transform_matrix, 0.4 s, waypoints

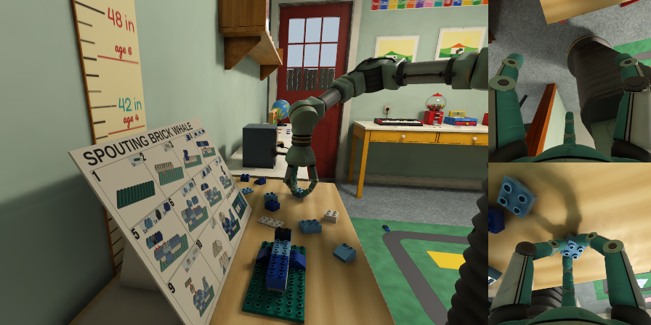R 491 -428 25, 0 0 -100, -84 -54 0, 24, tips 0 -15 143, 21 7 145, -22 8 145. L 345 111 325, 0 0 -100, 10 -100 0, 142, tips 0 82 147, 71 -41 147, -71 -41 147. Base. Camera 676 350 334, -1 -96 -27, -100 1 0
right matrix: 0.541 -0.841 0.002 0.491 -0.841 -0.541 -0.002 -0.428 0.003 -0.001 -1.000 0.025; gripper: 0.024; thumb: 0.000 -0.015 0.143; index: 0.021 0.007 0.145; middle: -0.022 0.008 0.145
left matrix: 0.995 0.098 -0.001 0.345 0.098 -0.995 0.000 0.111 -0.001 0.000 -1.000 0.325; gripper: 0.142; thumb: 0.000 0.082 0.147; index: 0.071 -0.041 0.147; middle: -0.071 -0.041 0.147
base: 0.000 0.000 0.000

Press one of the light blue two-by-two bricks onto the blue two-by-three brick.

right matrix: 0.325 -0.946 0.005 0.500 -0.946 -0.325 0.009 -0.400 -0.007 -0.007 -1.000 0.066; gripper: 0.009; thumb: 0.000 -0.011 0.141; index: 0.004 0.002 0.137; middle: -0.005 0.003 0.138
left matrix: 0.995 0.098 -0.001 0.345 0.098 -0.995 0.000 0.111 -0.002 0.000 -1.000 0.325
